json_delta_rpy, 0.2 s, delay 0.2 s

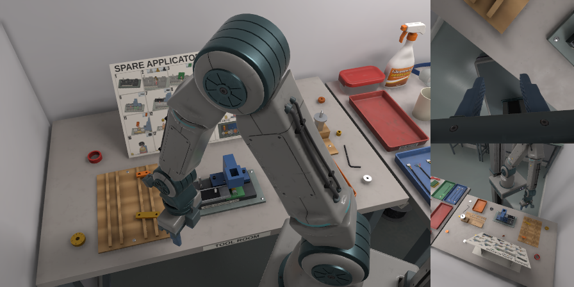R 389 -7 882, 1 0 -100, -9 -100 0, 46. Base. Camera 102 371 1677, 31 -62 -72, -90 -43 -2

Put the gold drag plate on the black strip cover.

{"arm": {"position": {"x": 39.6, "y": -17.1, "z": -5.5}, "rotation": {"roll": -0.2, "pitch": 0.2, "yaw": 8.3}, "grip": 0.33}}
